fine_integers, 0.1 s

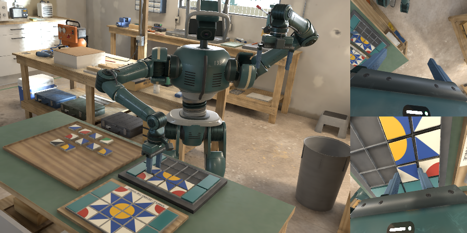R 470 -217 39, -1 -1 -100, 79 -62 0, 47. L 349 242 458, 1 0 -100, 0 100 0, 110. Base. Camera 1681 -238 750, -93 7 -37, 5 100 7
47010,-21669,3863,28200,13688,-171,4720,34912,24168,45795,-11,31280,20,11000,0,0,0

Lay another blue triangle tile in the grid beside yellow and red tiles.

47010,-21669,3864,28205,13684,-167,5720,34928,24150,45776,-10,31280,21,11000,2,-2,0
